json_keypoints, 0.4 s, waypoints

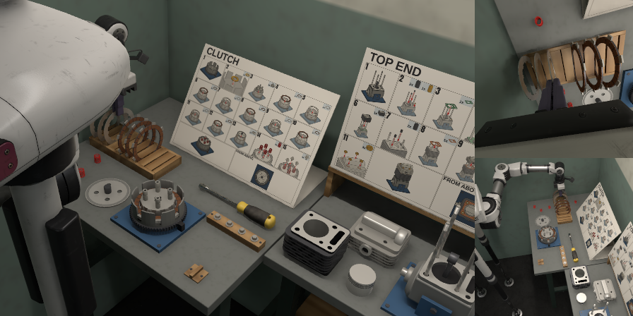R 741 248 920, 0 0 -100, -19 -98 0, 1. Base. Camera -182 -522 1643, 74 33 -59, 45 -89 6
{"arm": {"points": [741.1, 248.3, 1040.4, 743.4, 258.8, 920.4, 739.4, 238.0, 920.4]}, "base": [0.0, 0.0, 0.000]}

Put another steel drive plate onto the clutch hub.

{"arm": {"points": [733.8, 247.1, 1160.6, 734.1, 248.7, 1040.2, 730.4, 229.1, 1041.6]}, "base": [-0.1, 0.0, 0.000]}
